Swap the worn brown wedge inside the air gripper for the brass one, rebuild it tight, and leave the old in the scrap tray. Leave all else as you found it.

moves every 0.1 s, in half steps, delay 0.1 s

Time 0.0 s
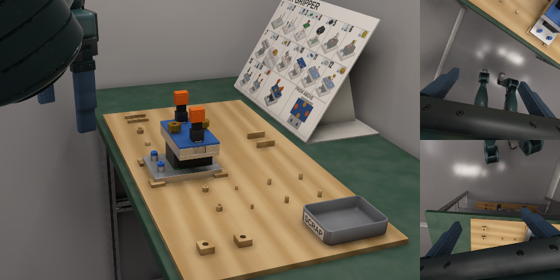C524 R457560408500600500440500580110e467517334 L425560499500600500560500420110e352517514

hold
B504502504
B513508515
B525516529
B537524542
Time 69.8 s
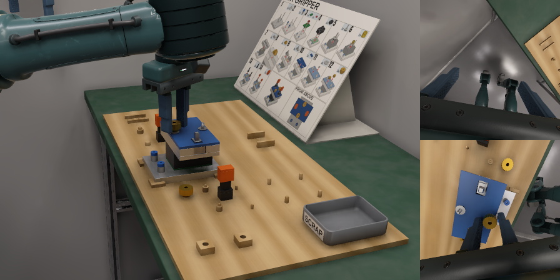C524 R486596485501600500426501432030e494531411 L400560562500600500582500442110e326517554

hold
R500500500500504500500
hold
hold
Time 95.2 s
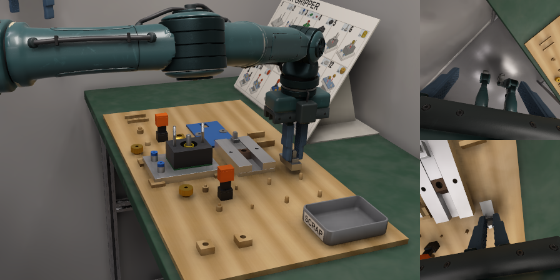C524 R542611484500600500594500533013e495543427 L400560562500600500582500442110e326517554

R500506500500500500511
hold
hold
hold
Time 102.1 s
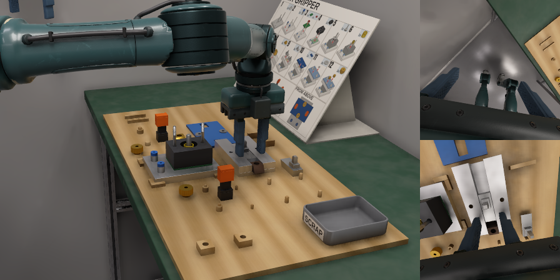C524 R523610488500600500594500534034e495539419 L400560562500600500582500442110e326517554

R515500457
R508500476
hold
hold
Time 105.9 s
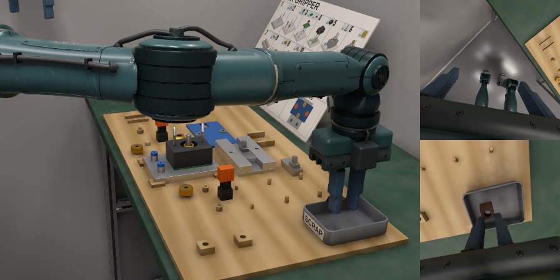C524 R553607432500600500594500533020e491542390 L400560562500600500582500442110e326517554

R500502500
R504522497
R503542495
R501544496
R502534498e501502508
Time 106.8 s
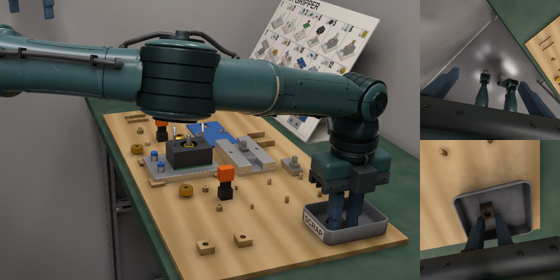C524 R554616431500600500594500533024e492544391 L400560562500600500582500442110e326517554

hold
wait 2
R498468502500500500506
R495436507
R478422528
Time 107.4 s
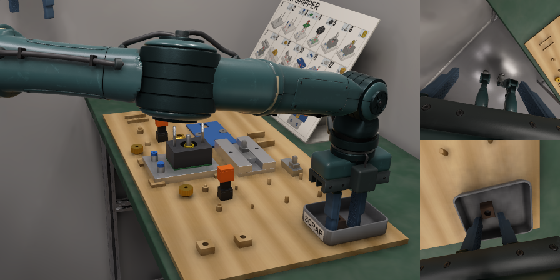C524 R554614431500600500594500533034e492543391 L400560562500600500582500442110e326517554

R460430550
R447448570
R439470580
R434484586
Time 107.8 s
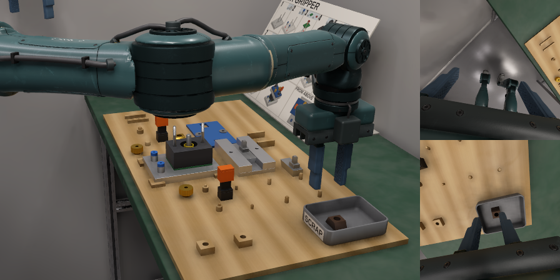C524 R546599441501600500594499533034e491540389 L400560562500600500582500442110e326517554

R432492587e507482527
R431494585e507482531
R432490587
R430492587
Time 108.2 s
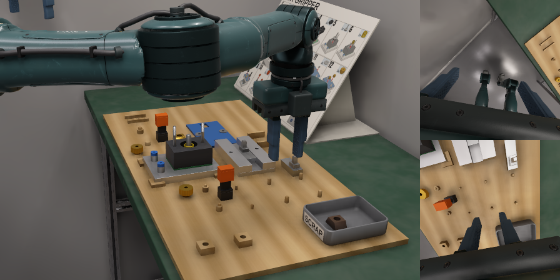C524 R532597459501600500594499533034e493537395 L400560562500600500582500442110e326517554

R432492587
R433494585
R432494587
R434492586e502480569
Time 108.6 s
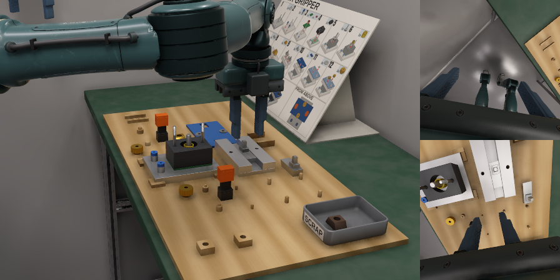C524 R517595478501600500594500533034e495535406 L400560562500600500582500442110e326517554

R433492585
R433492585
R432496587
R434506586
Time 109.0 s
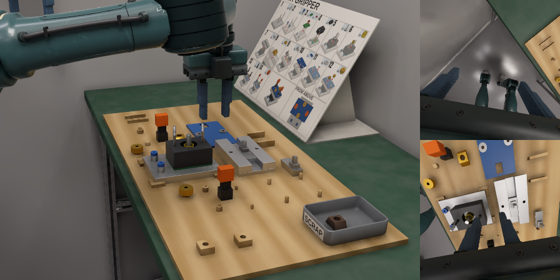C524 R502593497501600500594500533034e494532422 L400560562500600500582500442110e326517554

R437520580
R450548563
R468574540e490524546
R485576519
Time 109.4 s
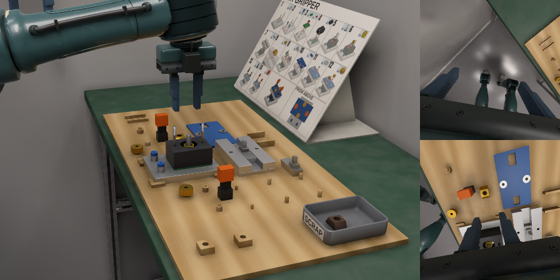C524 R489598513501600500594500533034e491533439 L400560562500600500582500442110e326517554

R497560507
R500534500
hold
hold
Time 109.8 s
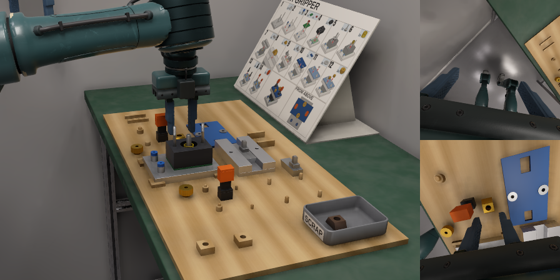C524 R487611516501600500594499533034e490538443 L400560562500600500582500442110e326517554

R502500500
R502502500
R502512500
R502522500
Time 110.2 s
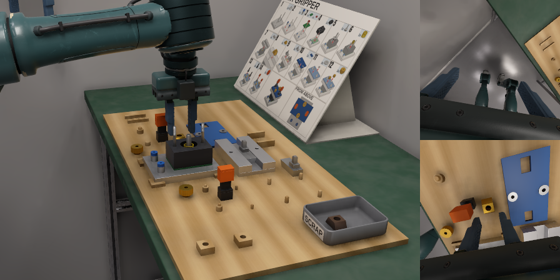C524 R487611516501600500594499533034e490538443 L400560562500600500582500442110e326517554

R500526500
R500522500
R500516500
R500510500
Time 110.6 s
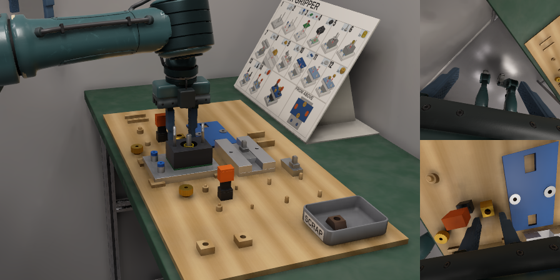C524 R488616516501600500594499533034e490540443 L400560562500600500582500442110e326517554

R500504500
hold
R500500500500500500482
hold
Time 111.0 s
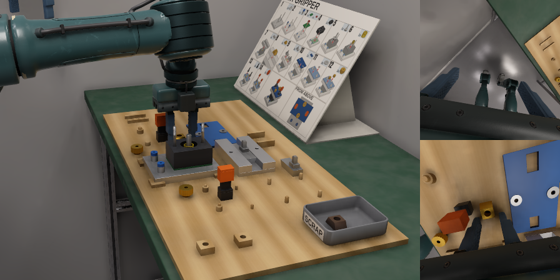C524 R488617516501600500594499533034e490541443 L400560562500600500582500442110e326517554

hold
hold
hold
R500500500500500502493
R500500500500500502504
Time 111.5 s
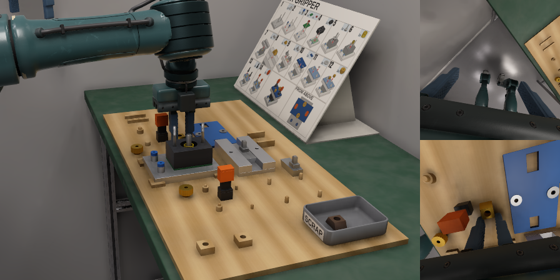C524 R488617516501600500594499533020e490541443 L400560562500600500582500442110e326517554

hold
hold
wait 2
R500472500
R504444497
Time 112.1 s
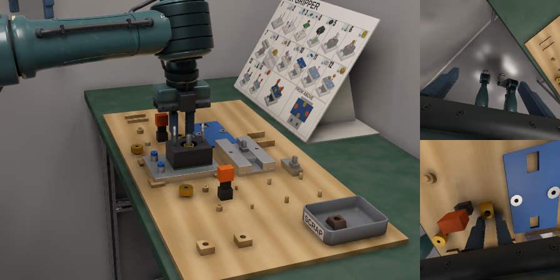C524 R488617516500600500594500533020e490541443 L400560562500600500582500442110e326517554

R516430485
R531436468500500498500
R550460451
R564484438
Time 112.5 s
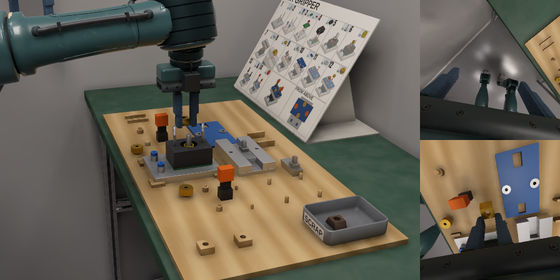C524 R491605512501600500594499533020e492536438 L400560562500600500582500442110e326517554

R571506431e513504435
R571516431e510504437
R569520431e507506446
R571520431
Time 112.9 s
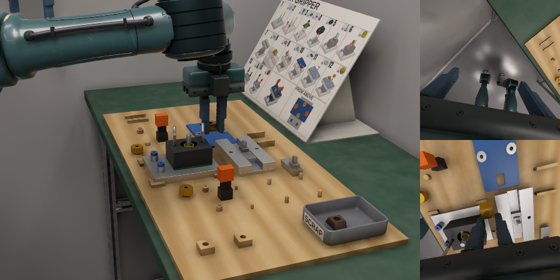C524 R506604498500600500594500533020e495536425 L400560562500600500582500442110e326517554

R571520431500500500500
R568520436
R554516448
R538512463
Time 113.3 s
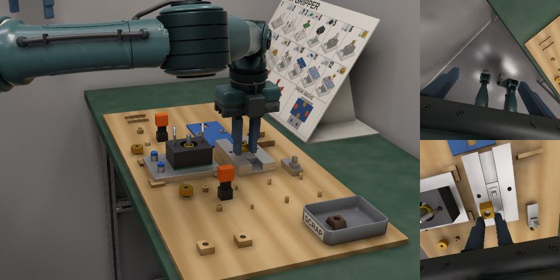C524 R521609484500600500594500533020e495539414 L400560562500600500582500442110e326517554

R521506480
R507502493
hold
hold
